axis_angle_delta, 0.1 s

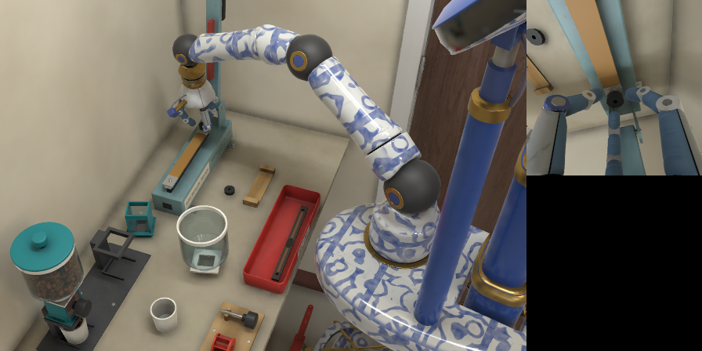R 668 -110 901, 2 -13 -99, 81 -58 10, 36, tips 0 -26 146, 23 13 147, -22 13 147. Base. Camera -165 931 2022, 37 -60 -71, -85 -52 -1

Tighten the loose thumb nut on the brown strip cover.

position: 0.0 0.0 0.0; rotation: -0.02 0.13 0.99 28.3; gripper: 3.7; thumb: 0.0 0.1 0.0; index: 0.0 0.0 0.0; middle: 0.0 0.0 0.0
base: 0.0 0.0 0.0
